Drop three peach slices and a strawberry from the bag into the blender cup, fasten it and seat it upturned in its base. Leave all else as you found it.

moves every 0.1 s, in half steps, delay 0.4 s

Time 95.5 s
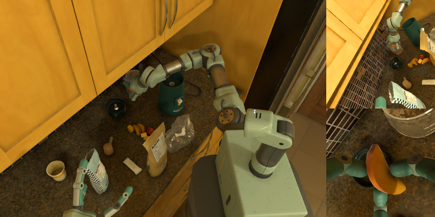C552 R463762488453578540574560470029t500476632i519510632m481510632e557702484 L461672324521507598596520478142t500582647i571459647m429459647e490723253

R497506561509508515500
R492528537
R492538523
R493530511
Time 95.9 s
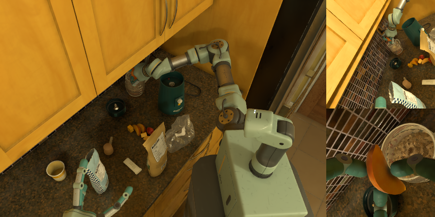C552 R464753510444563553559576472029t500476632i519510632m481510632e565697484 L461672323521507598596520478142t500582647i571459647m429459647e490723253

R499516504502500501500
Ri491496494m505500499
hold
R503496497
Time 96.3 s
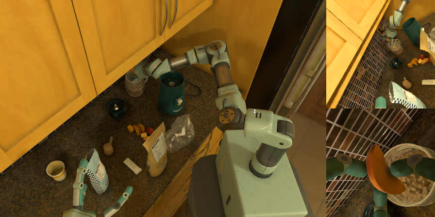C552 R463756517442559556554579472029t500476632i519510632m481510632e564698484 L461672324521507598596520478142t500582647i571459647m429459647e490723253

hold
hold
hold
R501496496
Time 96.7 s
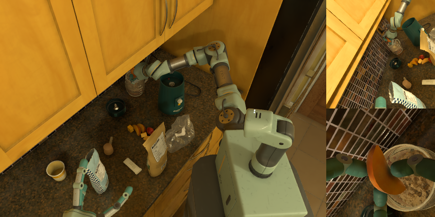C552 R462759518442559557554580473029t500477632i519511632m481511632e563699484 L461672323521507598596520478142t500582647i571459647m429459647e490723252

hold
hold
hold
hold
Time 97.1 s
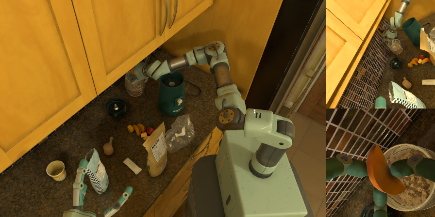C552 R462759518442559557554579473029t500477632i519511632m481511632e563699484 L461672323521507598596520478142t500582647i571459647m429459647e490723252

hold
hold
hold
hold
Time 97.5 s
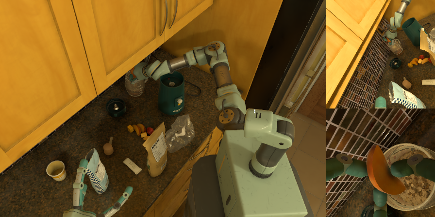C552 R462759518442559557554579473029t500477632i519511632m481511632e563699484 L461672323521507598596520478142t500582647i571459647m429459647e490723252

hold
hold
hold
hold
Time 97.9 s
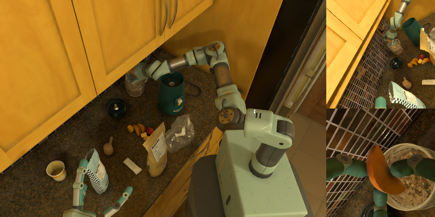C552 R462759518442559557554579473029t500477632i519511632m481511632e563699484 L461672324521507598596520478142t500582647i571459647m429459647e490723253

hold
hold
hold
hold
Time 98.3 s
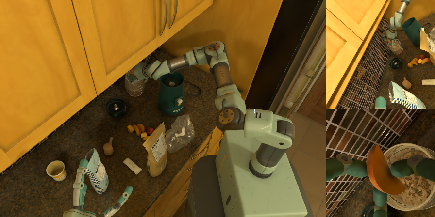C552 R462759518442559557554579473029t500477632i519511632m481511632e563699484 L461672324521507598596520478142t500582647i571459647m429459647e490723253

hold
hold
hold
hold
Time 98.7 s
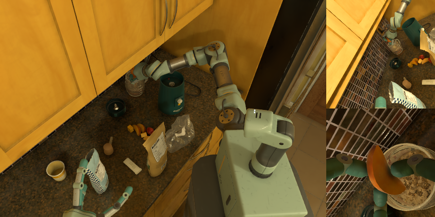C552 R462759518442559557554579473029t500477632i519511632m481511632e563699484 L461672324521507598596520478142t500582647i571459647m429459647e490723253

hold
hold
hold
hold
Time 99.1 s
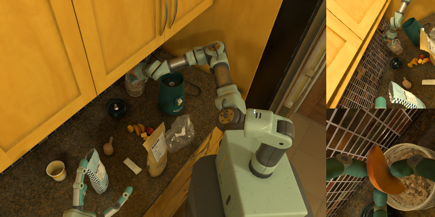C552 R462759518442559557554579473029t500477632i519511632m481511632e563699484 L461672323521507598596520478142t500582647i571459647m429459647e490723252

hold
hold
hold
Rt500502499i491495494m506500498
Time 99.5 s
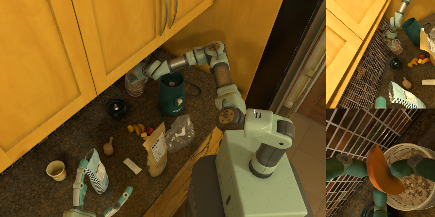C552 R462759518442559557554579473029t500477632i519511632m481511632e563699484 L461672323521507598596520478142t500582647i571459647m429459647e490723252

hold
hold
hold
hold
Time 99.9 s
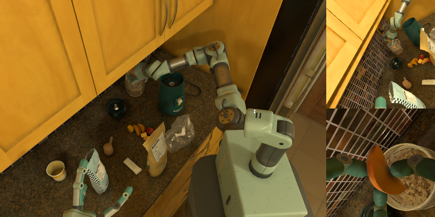C552 R462759518442559557554579473029t500477632i519511632m481511632e563699484 L461672323521507598596520478142t500582647i571459647m429459647e490723252

hold
hold
hold
hold
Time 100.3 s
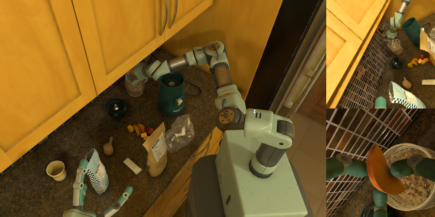C552 R462759518442559557554579473029t500476632i519511632m481511632e563699484 L461672323521507598596520478142t500582647i571459647m429459647e490723252

hold
hold
hold
hold
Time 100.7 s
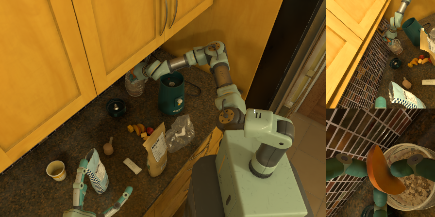C552 R462759518442559557554579473029t500476632i519511632m481511632e563699484 L461672323521507598596520478142t500582647i571459647m429459647e490723252

hold
hold
hold
Rt500501500i495497497m503500499
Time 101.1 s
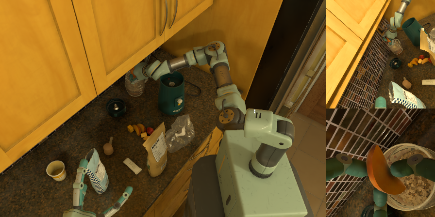C552 R462759518442559557554579473029t500476632i519511632m481511632e563699484 L461672323521507598596520478142t500582647i571459647m429459647e490723252

R502494499t500499500i499500500m501500500
Rt500498500i501501500m499501500
Rt500497500i502501500m497502500
Rt500493500i508504500m492504500
